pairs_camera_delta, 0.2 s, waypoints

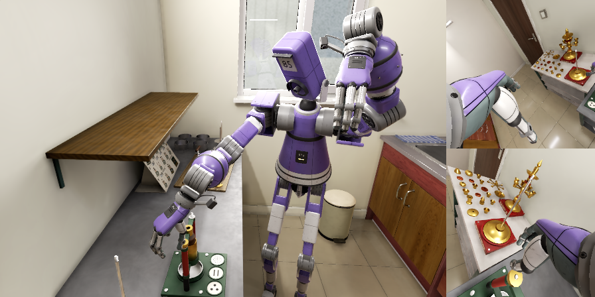R -153 294 777, -1 92 38, -85 19 -49, 37, tips 19 23 124, 24 75 125, 6 75 126, -10 41 66. L 269 -70 605, -1 92 38, 39 -35 85, 96, tips 15 12 123, 21 -106 124, 4 -106 125, -13 -107 122. Base. Camera 783, 0 -93 -38

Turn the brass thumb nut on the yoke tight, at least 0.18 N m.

R: position x=-15 y=-5 z=+16 rotation rx=-0.1 ry=-0.1 rz=+0.1 grip=-1 thumb thumb_x=-4 thumb_y=+0 thumb_z=+0 index index_x=+0 index_y=+0 index_z=+0 middle middle_x=+0 middle_y=+1 middle_z=+0 ring ring_x=+0 ring_y=+0 ring_z=-1 | L: position x=+0 y=+0 z=+0 rotation rx=+0.0 ry=+0.0 rz=-0.1 | base forward=+0 left=+0 turn_left=+0.0
